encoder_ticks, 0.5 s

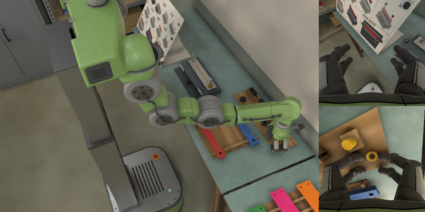R joints 16 19 43 29 144 110 -122, 585 -344 852, 0 0 -100, -35 -94 0, 29, tips 18 -23 130, 18 22 130, -18 23 130, -18 -22 130. L joints -44 -60 13 142 87 119 -41, 254 305 956, 50 61 -61, 77 -64 0, 101, tips 18 59 146, 18 -58 147, -18 -58 146, -18 59 147. Torso joints 760. Base. Camera -43 -822 1999, 16 60 -78, 93 -36 -8
2234,2262,2533,2379,3692,3303,663,29,18,-23,130,18,22,130,-18,23,130,-18,-22,130,1546,1364,2197,3662,3043,3399,1576,101,18,59,146,18,-58,147,-18,-58,146,-18,59,147,760,0,0,2048

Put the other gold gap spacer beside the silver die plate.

2233,2264,2528,2379,3695,3296,667,15,18,-17,131,18,14,130,-18,12,130,-18,-12,130,1548,1366,2198,3661,3044,3398,1575,101,18,58,146,18,-58,146,-18,-58,146,-18,59,147,759,0,0,2048
